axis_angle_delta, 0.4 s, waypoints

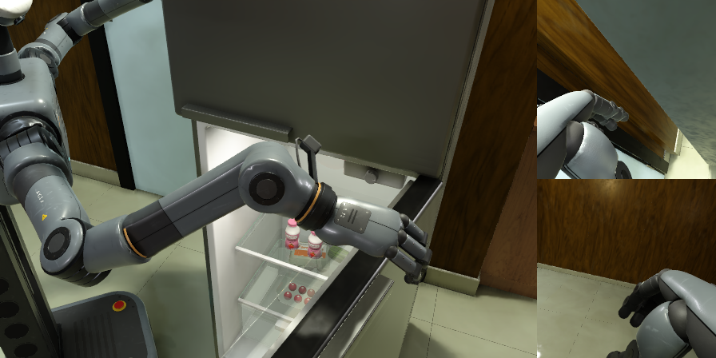R 558 -743 1125, 53 0 -85, 50 -81 31, 41, tips 17 18 124, 26 75 125, 6 76 125, -15 76 121. L 560 334 1094, 0 0 -100, -100 0 0, 96, tips 17 13 122, 29 -106 123, 6 -107 125, -18 -107 121. Camera 201 -1128 1600, 31 76 -58, 92 -38 0

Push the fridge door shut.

right position: -1.5 -8.3 -1.6; rotation: -0.62 0.79 0.01 7.4; gripper: 4.1; thumb: 0.0 -0.1 0.0; index: 0.0 0.0 0.0; middle: 0.0 0.0 0.0; ring: 0.0 0.0 0.0
left position: 0.1 0.0 0.0; rotation: 0.20 0.98 -0.05 0.1
